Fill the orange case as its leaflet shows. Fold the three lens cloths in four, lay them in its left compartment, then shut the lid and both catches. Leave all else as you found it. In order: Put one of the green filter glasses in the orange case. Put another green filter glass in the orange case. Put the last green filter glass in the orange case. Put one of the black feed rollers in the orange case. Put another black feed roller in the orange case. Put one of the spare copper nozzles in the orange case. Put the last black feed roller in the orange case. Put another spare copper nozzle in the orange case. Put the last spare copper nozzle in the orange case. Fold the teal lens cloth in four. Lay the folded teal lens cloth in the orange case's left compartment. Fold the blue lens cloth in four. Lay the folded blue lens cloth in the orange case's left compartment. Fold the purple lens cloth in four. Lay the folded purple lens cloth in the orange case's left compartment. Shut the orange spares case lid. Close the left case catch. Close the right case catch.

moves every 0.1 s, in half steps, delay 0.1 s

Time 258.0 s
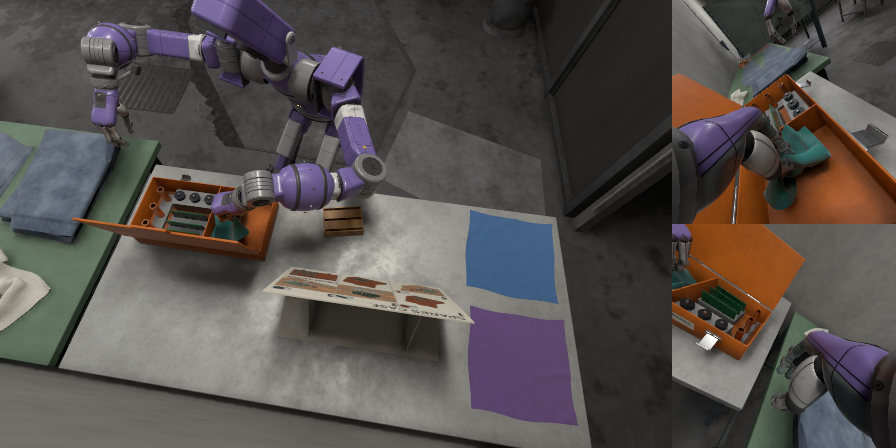C562 R349700429500600500478500402030t515524624i524569625m507570626r490540566e342686518 L431718371496600501599504484000t515462624i523449625m506450624r490457556e523694388

L523518495500500497500
L523520498
L520522498500500497500
L519520496500500497500
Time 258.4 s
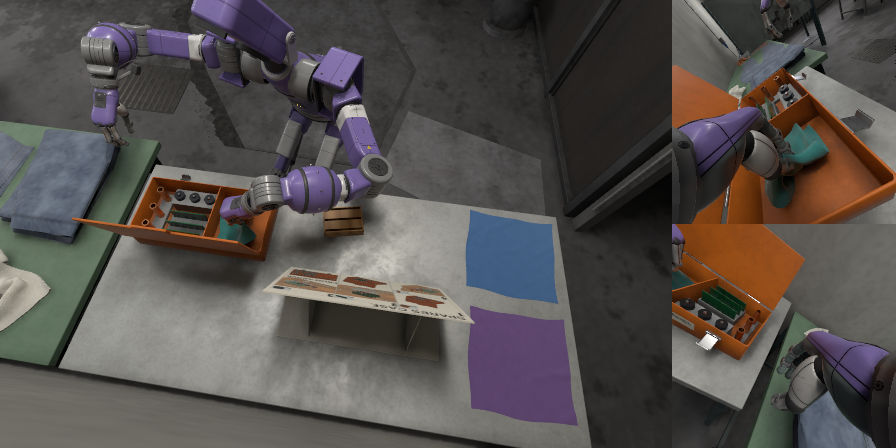C562 R349700429500600500478500402030t515524624i524569625m507570626r490540566e342686518 L436722370497600501599503485000t515462624i523449625m506450624r490457556e527696389

L517520498500500497500
L514518498500500497500
L511514498
L509508498499500499500
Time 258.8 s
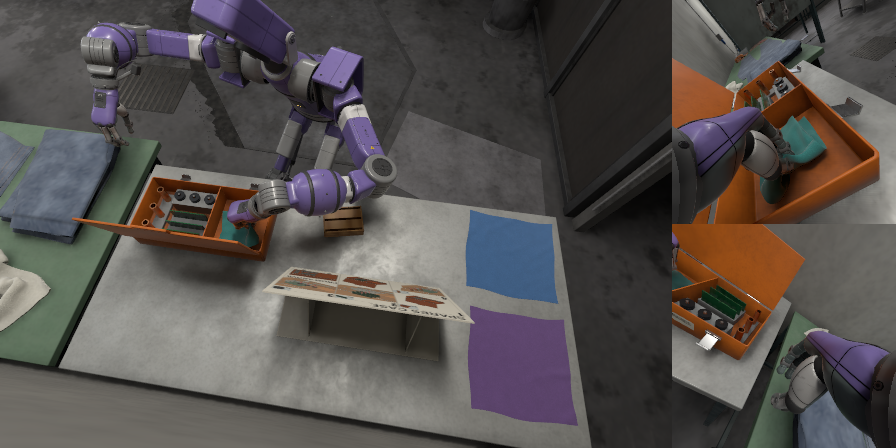C562 R349700429500600500478500402030t515524624i524569625m507570626r490540566e342686518 L440726370498600501599502485000t515462624i523449625m506450624r490457556e530697390

L504504499
hold
hold
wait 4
Lt503471486i496515493m499512493r500500501
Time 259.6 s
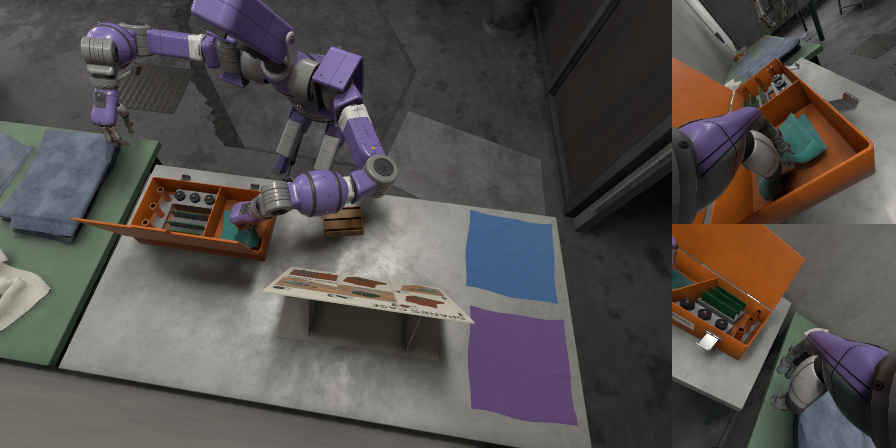C562 R349700429500600500478500402030t515524624i524569625m507570626r490540566e342686518 L441728369499600500599501485000t515462624i523449625m506450624r490457556e531697390

L501500501t501486494i499504498m500501498r500501504
Lt500503499i501487501m501489500r500501505
Lt500510501i500486500m502484502r500503507
Lt499514501i500486499m501485502r500502507
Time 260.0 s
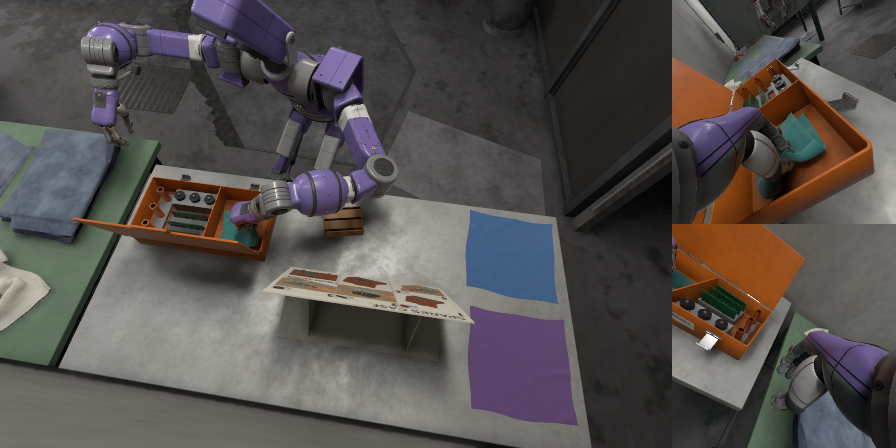C562 R349700429500600500478500402030t515524624i524569625m507570626r490540566e342686518 L441728370499600500599501485000t516460623i524446626m506447623r490458559e531697390

Lt499510501i500494499m500492501r500501505
Lt500503500m500498500
Li500501500m500501500
L501498499
hold
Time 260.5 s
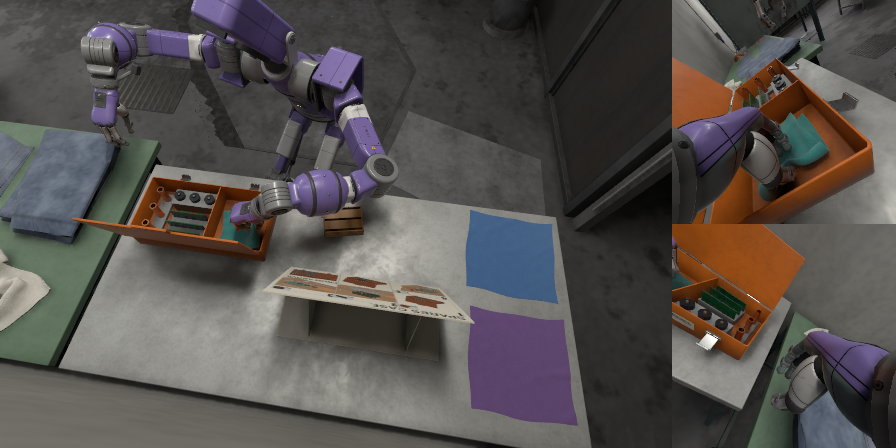C562 R349700429500600500478500402030t515524624i524569625m507570626r490540566e342686518 L441728370499600500599501485023t515472624i524434625m506434625r490460566e531697390

L504498499
L506498500
hold
L503496500
